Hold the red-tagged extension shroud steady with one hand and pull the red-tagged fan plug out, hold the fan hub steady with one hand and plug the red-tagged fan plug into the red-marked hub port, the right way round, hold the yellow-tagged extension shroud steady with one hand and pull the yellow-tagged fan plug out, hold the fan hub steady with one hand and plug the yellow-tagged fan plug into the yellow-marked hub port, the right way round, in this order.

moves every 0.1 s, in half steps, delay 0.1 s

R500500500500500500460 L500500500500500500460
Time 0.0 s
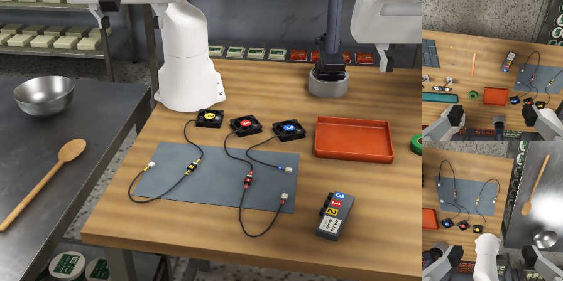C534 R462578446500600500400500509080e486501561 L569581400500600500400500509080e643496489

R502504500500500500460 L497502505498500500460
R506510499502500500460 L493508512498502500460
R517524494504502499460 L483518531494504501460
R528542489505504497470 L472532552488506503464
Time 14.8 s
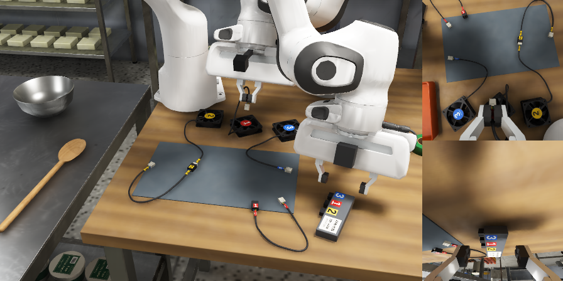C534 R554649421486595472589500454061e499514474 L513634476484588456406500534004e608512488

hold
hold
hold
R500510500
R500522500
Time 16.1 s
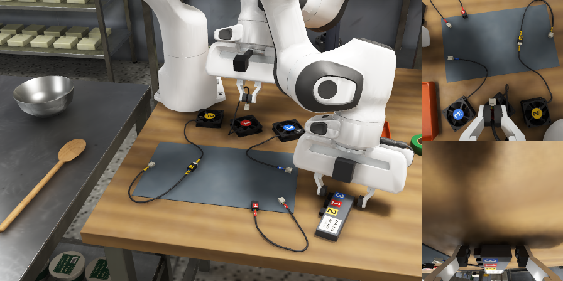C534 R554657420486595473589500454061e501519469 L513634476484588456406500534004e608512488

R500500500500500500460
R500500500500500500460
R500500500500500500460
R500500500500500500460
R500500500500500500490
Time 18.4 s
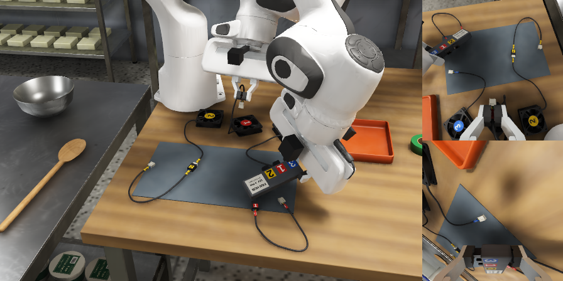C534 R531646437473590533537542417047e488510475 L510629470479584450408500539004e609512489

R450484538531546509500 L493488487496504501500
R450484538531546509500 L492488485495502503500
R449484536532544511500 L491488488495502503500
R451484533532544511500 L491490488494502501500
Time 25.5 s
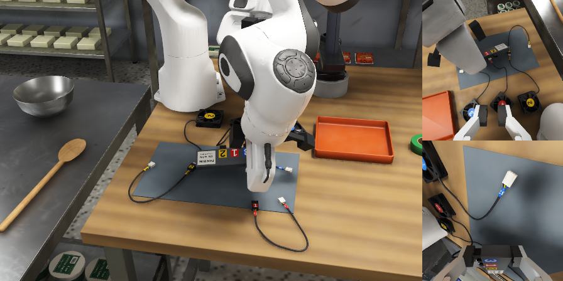C534 R514649444477590537503539408046e485506480 L519617479471581448412499547014e622501497

R520516481457466503500 L529488542503500497500
R521514486459468502500 L525488543503500495500
R518514491465472501500 L519490534503500497500
R516514496473478501500 L515492527
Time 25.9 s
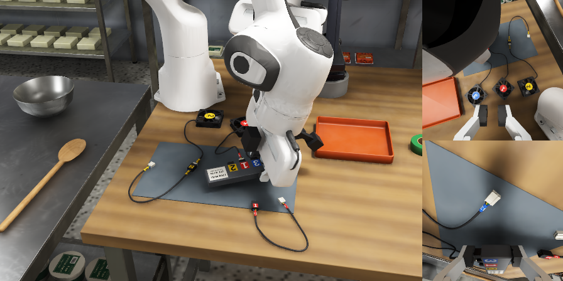C534 R518652440470595502526510404046e490506482 L525614488473582450412500548014e628499502

R510516498485488500500 L510496514501500498500
R502518500494496500500 L504498507
R500514500
R502506500500500500510
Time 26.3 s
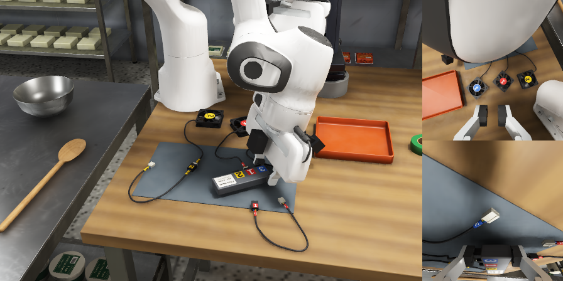C534 R520656439471595489533500406046e493508480 L527614491474583451412500548014e629498503

R500502500500500500509
hold
hold
hold
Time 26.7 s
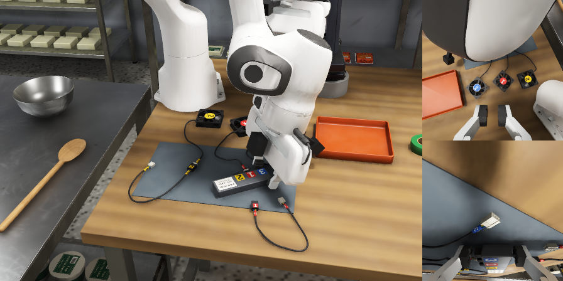C534 R520656439471595489534500406055e493508479 L527614491474583451412500548014e629498503

hold
R500490500 L500500500500500500510
R498480500500502500500
R494470501500512500500 L498504499500502500500
R486466503500526500500 L495510497500506500500
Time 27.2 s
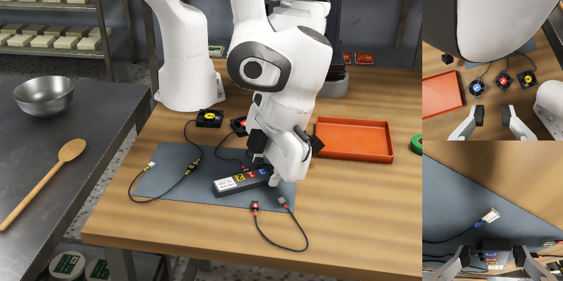C534 R519653439471595490532500405055e491505483 L527614491473583451412500548024e629498502

R477476506498540499500 L492516494500508500500
R471492507497552497471 L492518494502510500500
R467500508497556497500 L492520494502512500500
R468500506497556497500 L490520492500512500500
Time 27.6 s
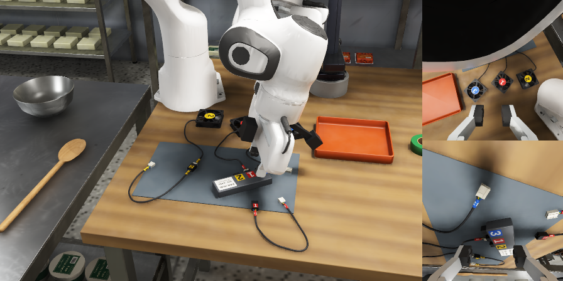C534 R514649441471596498499498400043e489503487 L525617490471584454416500554024e626500500

R469500508498556499500 L490522492500512500500
R469500508498556499500 L490522494502512500500
R469500508497558497500 L490520494502512500500
R469500508497556497500 L490520492502512500500
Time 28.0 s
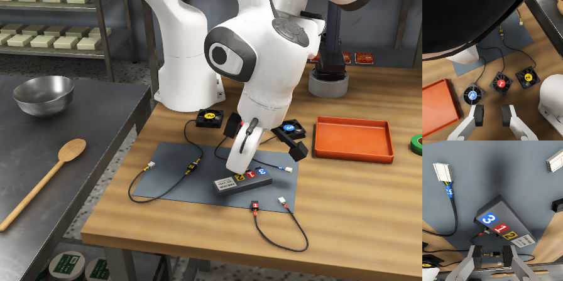C534 R507649442474596508456496410026e487502488 L523622488467584457421500561024e621502497

R469500508498556499500 L490520492500512500500
R471500507498556499500 L490520494500514500500
R469500508497556497500 L490520494502514500500
R469500508497556497500 L492522492502512500500
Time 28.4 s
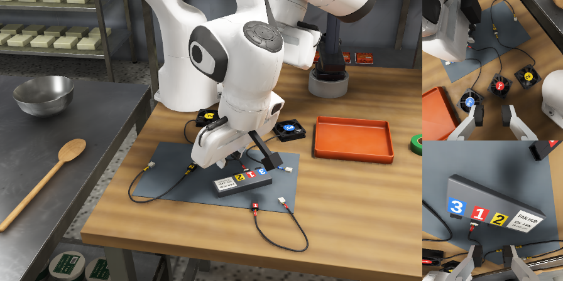C534 R501649444482597516422495438026e484501489 L521626487463584461428500569024e618505493

R469500508498556499500 L492522492500512500500
R470500505498556499500 L490520494500512500500
R469500508497556497500 L490520494502512500500
R469500508495556497500 L490520494502512500500
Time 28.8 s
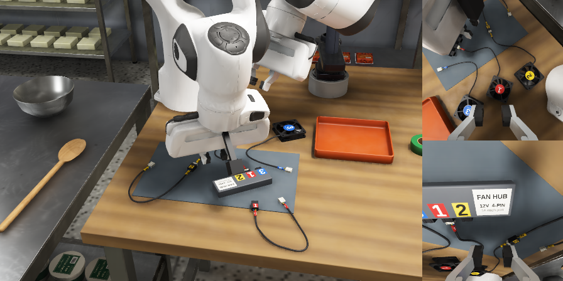C534 R494649445492598520403496478026e481500491 L519631485460585465435500576024e614508490

R470502505496556499500 L492522492500512498500
R470502505498556499500 L490520492500512500500
R471500507497554497500 L490520492502510500500
R473500507497550497500 L492520494502510500500
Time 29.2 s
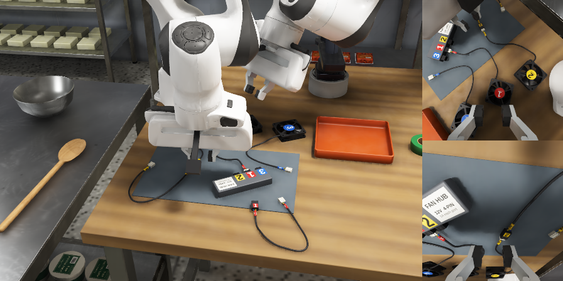C534 R487649447502598518402498522026e479499492 L516635484457585469442500581024e610511487

R478500503498538499500 L495514497500508500500
R486500502500524500500 L497508497500506500500
R494500501500510500500
R498500500500502500500 L498502499
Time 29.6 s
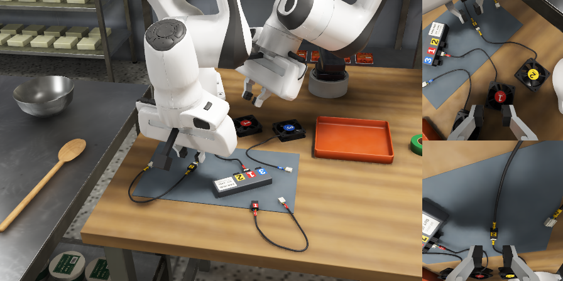C534 R483649448508598515411500546026e477499493 L515638483456586472446500584024e608513485

L499500502
hold
hold
hold
R500510500
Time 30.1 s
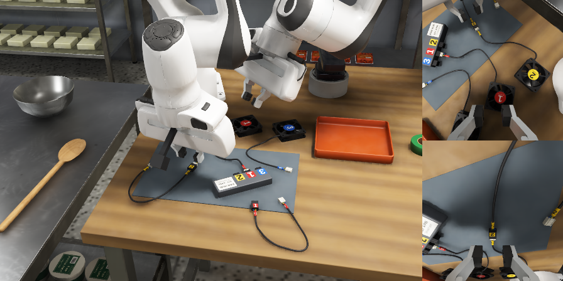C534 R483649448508598515411500546026e477499493 L515638483456586472446500584024e608513485

R500522502
R500532502
R500534500
R500524500
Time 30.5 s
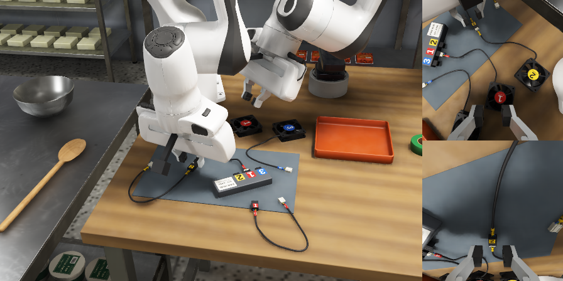C534 R483655448508598516411500546026e476503485 L515638483456586472446500584024e608513485

R500510500
hold
R500502500
R500502500500500500474
hold
